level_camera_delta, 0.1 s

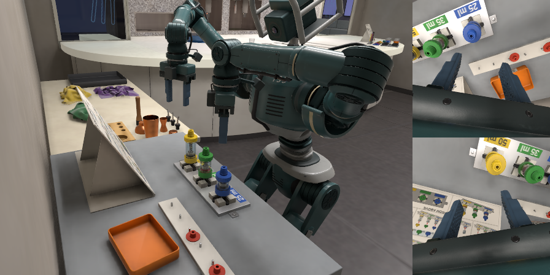R -86 286 944, -1 100 1, 83 1 -55, 59. L 54 308 723, 0 100 0, -7 0 -100, 59. Base. Camera 548, 1 41 91, 100 -3 0

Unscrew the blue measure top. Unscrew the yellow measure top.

R514525497500551500500 L504534507500511500500 B500500500
